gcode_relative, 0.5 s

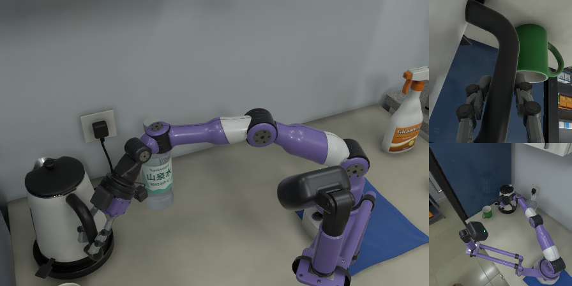R 443 360 140, 29 60 -75, -95 26 -15, 26. Camera 3 816 846, 28 -74 -62, -93 -36 1

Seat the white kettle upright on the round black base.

G91 G1 X0.3 Y0.6 Z-14.7 A-0.3 B-0.4 C0.0 S0.0
